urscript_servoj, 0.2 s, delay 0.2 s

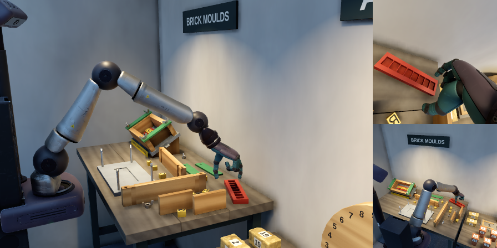R joints 16 36 -5 84 -4 24 11, 647 -214 93, -1 0 -100, 89 -47 -1, 47, tips 15 4 124, 15 89 125, 6 43 74, -10 40 66, -22 39 59. Torso joints 614. Base. Camera -68 -1269 575, 45 87 -22, 89 -46 -2
servoj([0.2858, 0.6263, -0.0934, 1.4586, -0.0712, 0.4237, 0.1959])
rq_move(130)
set_thumb([0.015, 0.004, 0.124])
set_index([0.015, 0.089, 0.125])
set_middle([0.006, 0.043, 0.074])
set_ring([-0.010, 0.040, 0.066])
set_little([-0.022, 0.039, 0.059])
set_torso([0.614])
set_base([0.000, 0.000, 0.0000])

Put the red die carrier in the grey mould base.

servoj([0.2339, 0.8016, -0.0813, 1.3200, -0.0806, 0.3784, 0.2089])
set_index([0.015, 0.090, 0.125])
set_middle([0.006, 0.043, 0.075])
set_little([-0.021, 0.039, 0.059])
